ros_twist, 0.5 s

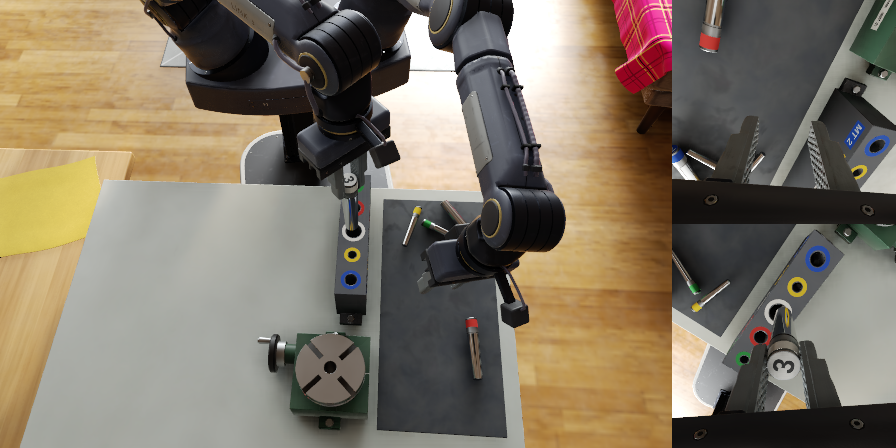R 538 55 226, 8 1 -100, 51 -86 3, 24. L 659 171 120, -11 -27 -96, 12 -96 25, 38. Camera 957 19 874, -48 2 -88, 12 99 -5

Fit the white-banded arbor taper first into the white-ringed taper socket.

right_twist: {linear: {x: -0.001, y: 0.006, z: -0.052}, angular: {x: -0.01, y: 0.11, z: -0.06}}
right_gripper: {position: 0.000}
left_twist: {linear: {x: 0.092, y: 0.082, z: -0.097}, angular: {x: 0.39, y: -0.46, z: -0.29}}
left_gripper: {position: 0.038}
